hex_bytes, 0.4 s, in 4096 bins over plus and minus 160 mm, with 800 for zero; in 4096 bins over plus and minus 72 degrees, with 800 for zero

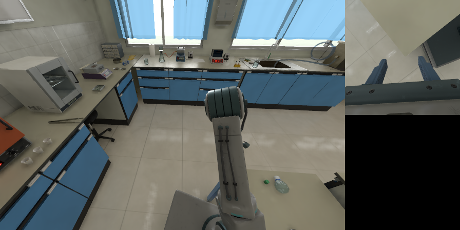R 372 692 370, 28 94 -21, -61 1 -79, 64. Base. Camera 844, 0 67 74, 100 0 0

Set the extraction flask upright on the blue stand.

C295C6A796ED834AAD6B5800800800
